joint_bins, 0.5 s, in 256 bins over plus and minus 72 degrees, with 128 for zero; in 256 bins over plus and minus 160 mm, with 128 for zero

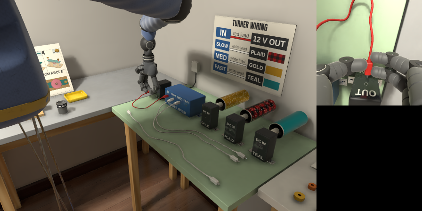R joints 76 -13 -103 55 -74 -6 68, 758 310 49, 0 1 -100, -2 100 1, 4, tips 0 -15 157, 15 11 160, -15 13 160. Torso joints 859. Base. Camera 54 -701 586, 54 71 -45, 79 -61 -2

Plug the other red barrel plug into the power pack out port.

128 127 128 124 128 129 125 0 128 128 128 128 128 128 128 128 128 128 128 128 128
